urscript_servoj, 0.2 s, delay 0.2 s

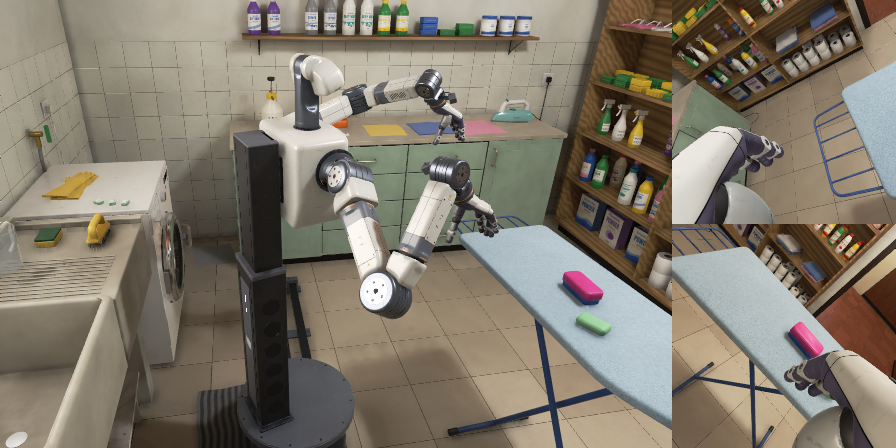R joints -24 55 72 136 83 -106 14, 300 -447 1134, 0 0 -100, 100 0 0, 96, tips 15 -12 123, 21 106 124, 4 106 125, -13 107 122, -28 104 102. L joints 103 14 -75 87 66 -97 69, 589 -15 1229, 0 0 -100, -100 0 0, 96, tips 15 12 123, 21 -106 124, 4 -106 125, -13 -107 122, -28 -104 102. Torso joints 742. Base. Camera -548 -1261 1731, 43 78 -46, 88 -48 2
servoj([-0.4141, 0.9680, 1.2500, 2.3822, 1.4533, -1.8517, 0.2377]) # right
rq_move(0) # right
set_thumb([0.015, -0.012, 0.123]) # right
set_index([0.021, 0.106, 0.124]) # right
set_middle([0.004, 0.106, 0.125]) # right
set_ring([-0.013, 0.107, 0.122]) # right
set_little([-0.028, 0.104, 0.102]) # right
servoj([1.7923, 0.2505, -1.3135, 1.5244, 1.1514, -1.6848, 1.1968]) # left
rq_move(0) # left
set_thumb([0.015, 0.012, 0.123]) # left
set_index([0.021, -0.106, 0.124]) # left
set_middle([0.004, -0.106, 0.125]) # left
set_ring([-0.013, -0.107, 0.122]) # left
set_little([-0.028, -0.104, 0.102]) # left
set_torso([0.742])
set_base([0.000, 0.000, 0.0000])

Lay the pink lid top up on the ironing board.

servoj([-0.4140, 0.9646, 1.2503, 2.3807, 1.4516, -1.8499, 0.2340]) # right
servoj([1.7929, 0.2467, -1.3147, 1.5200, 1.1513, -1.6855, 1.1954]) # left
set_base([-0.003, -0.012, 0.1400])
